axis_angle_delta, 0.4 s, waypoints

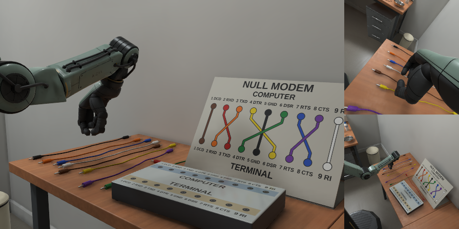R 527 -332 97, -21 4 -98, 82 54 -15, 7, tips 22 38 129, 24 75 131, 8 53 90, -13 48 80. Base. Camera -465 -399 326, 97 -17 -17, -17 -99 0

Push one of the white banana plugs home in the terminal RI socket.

position: 4.6 5.3 -5.3; rotation: 0.89 -0.12 0.43 13.0; gripper: 0.7; thumb: 0.0 0.0 0.0; index: 0.0 0.0 0.0; middle: 0.0 0.0 0.0; ring: 0.1 0.0 -0.1
base: 0.0 0.0 0.0
